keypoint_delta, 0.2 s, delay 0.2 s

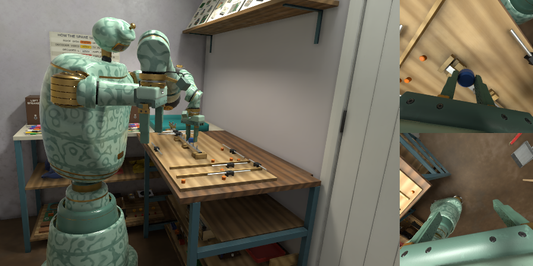R -114 168 691, 0 100 0, -13 0 -99, 110. L -21 334 1298, 1 100 0, -79 1 61, 35. Base. Camera 440, 1 23 97, 100 -6 0

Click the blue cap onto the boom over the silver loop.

R500501500 L468499599526500483470501522 B500500500
